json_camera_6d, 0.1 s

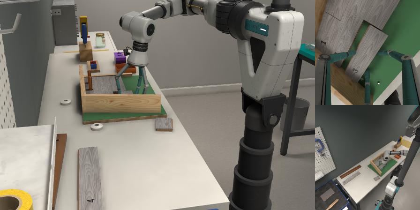R -104 -29 1534, -17 92 36, 96 8 26, 76, tips 0 -47 199, 38 22 199, -37 21 199. Base. Camera 614, 1 -92 -40
{"arm": {"position": [-0.104, -0.029, 1.534], "rotation": [-0.213, -0.392, 0.895, 0.962, 0.078, 0.262], "gripper": 0.076, "thumb": [0.000, -0.047, 0.199], "index": [0.038, 0.022, 0.199], "middle": [-0.037, 0.021, 0.199]}, "base": [0.000, 0.000, 0.000]}

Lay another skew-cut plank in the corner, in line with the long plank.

{"arm": {"position": [-0.104, -0.028, 1.534], "rotation": [-0.212, -0.392, 0.895, 0.962, 0.077, 0.262], "gripper": 0.090, "thumb": [0.000, -0.049, 0.200], "index": [0.046, 0.026, 0.200], "middle": [-0.047, 0.026, 0.200]}, "base": [0.000, 0.000, 0.000]}
